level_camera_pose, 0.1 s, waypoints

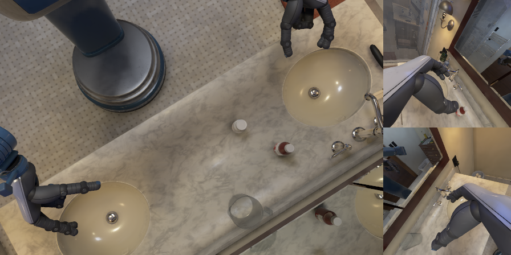R -296 812 -141, 79 58 -20, -50 42 -76, 136, tips 21 -16 175, 34 148 177, 9 149 178, -14 57 93, -30 56 85. L 327 818 313, 18 55 -82, -95 -11 -28, 89, tips 21 -12 177, 33 -122 178, 9 -123 178, -14 -57 92, -30 -56 84. Camera 1247, 0 100 9, 100 0 0
R426703215579558480450542424136t500500500i500500500m500500500r500500500l500500500 L582705328518555418405489472089t500500500i500500500m500500500r500500500l500500500

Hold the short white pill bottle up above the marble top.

Ri500501500 L582712327519555419405489470088t500499500i500503500m500503500r500500502
